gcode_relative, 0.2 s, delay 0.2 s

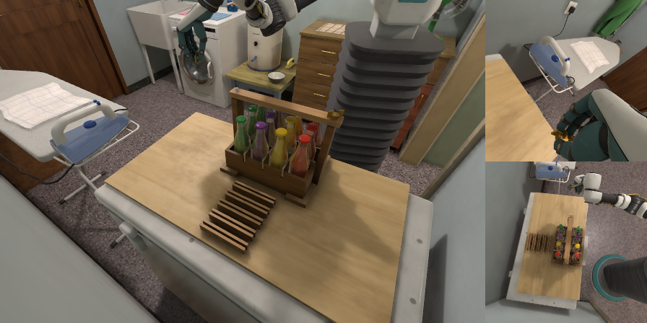R 409 -649 1157, 3 4 -100, 9 -100 -4, 10, tips 15 33 124, 22 58 126, 4 59 126, -12 52 122, -28 55 109. Base. Camera 1090 -345 1425, -69 -17 -70, -22 98 -3

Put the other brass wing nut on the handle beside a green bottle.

G91 G1 X14.2 Y16.2 Z7.0 A-0.6 B0.0 C8.1 S0.0
